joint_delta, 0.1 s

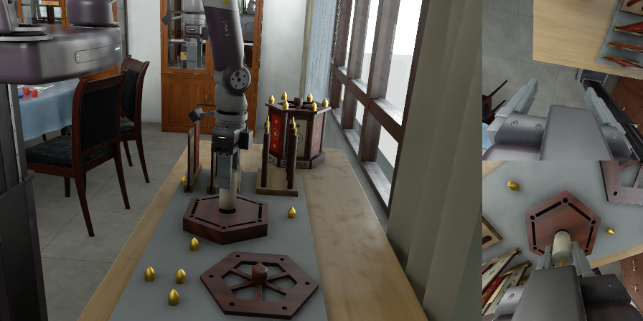R joints -25 63 12 92 -1 13 40, 420 -21 113, -1 -1 -100, -25 -97 1, 37. L joints 57 20 30 101 0 28 -57, 256 489 294, 0 0 -100, 0 -100 0, 94. Torso joints 952. Base. Camera 497 -927 471, -5 94 -32, 100 7 4

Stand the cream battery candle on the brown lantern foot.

R500510501492500497500490 B500500500
